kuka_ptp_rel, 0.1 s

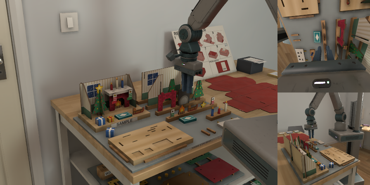R joints -34 28 -6 115 5 37 96, 455 213 130, 0 0 -100, 95 32 0, 16. Torso joints 540. Camera -577 711 549, 90 -26 -36, -27 -96 1

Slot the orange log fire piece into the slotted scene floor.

PTP_REL {A1 -0.36, A2 1.00, A3 0.16, A4 -0.05, A5 0.17, A6 -0.98, A7 0.36}
